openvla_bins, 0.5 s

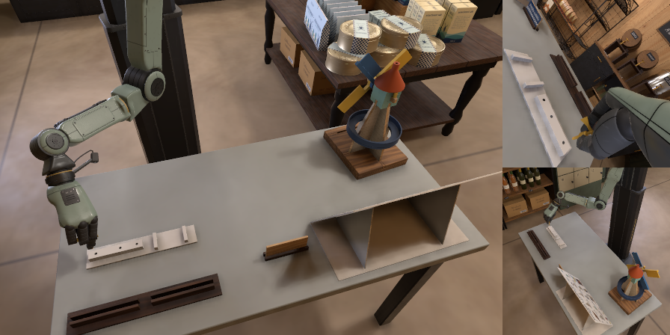R -428 191 891, -12 85 52, 64 47 -61, 0, tips 19 43 149, 22 69 150, 8 53 78, -13 50 70. Camera 876, 0 -68 -74

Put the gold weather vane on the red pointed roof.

155 112 129 128 128 128 0 128 128 128 128 128 128 128 129 127 128 128 127
